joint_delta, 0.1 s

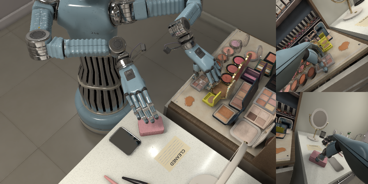R joints 118 14 -75 91 -141 69 -76, 529 332 60, 10 39 -92, 91 33 24, 91, tips 21 65 130, 26 170 120, 7 174 125, -13 172 117, -31 163 96. L joints -46 78 75 129 58 -89 69, 363 545 19, -1 -1 -100, -57 -82 2, 48, tips 17 -57 129, 27 -121 128, 9 -122 127, -11 -127 122, -28 -130 106. Torso joints 247. Camera 1083 351 934, -57 -6 -82, -11 99 0

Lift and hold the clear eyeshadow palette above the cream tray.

R497500498497497496499503t500497501i500500500m500500500r500499500l500500500 L503502512500504491496485t501492500i499506500m499504499r500500500l500500500
